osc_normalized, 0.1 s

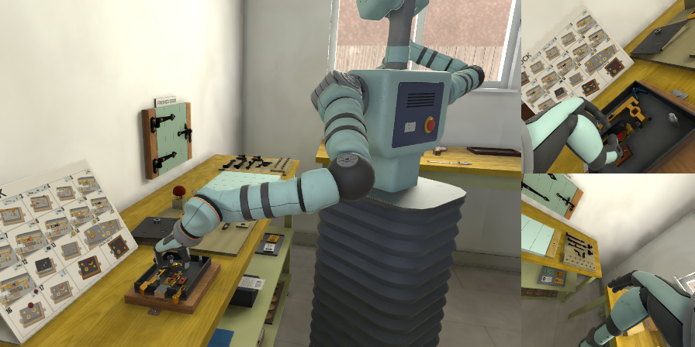R 364 -424 416, 0 0 -100, 100 0 0, 81, tips 13 -10 103, 18 89 104, 3 90 105. L 70 660 39, 8 -9 -99, -75 -66 0, 5, tips 15 -25 91, 15 -49 92, 6 -37 56. Base. Camera -632 953 478, 77 -59 -27, -60 -80 2

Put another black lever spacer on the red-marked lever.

[0.000, 0.000, 0.000, 0.000, 0.000, 0.000, -1.00, 0.000, 0.000, 0.000, 0.000, 0.000, 0.000, 0.000, 0.000, 0.000, -0.002, 0.005, -0.005, 0.000, 0.000, 0.000, 1.00, 0.000, 0.000, 0.000, 0.000, 0.000, 0.000, 0.000, 0.000, 0.000, 0.000, 0.000, 0.000]
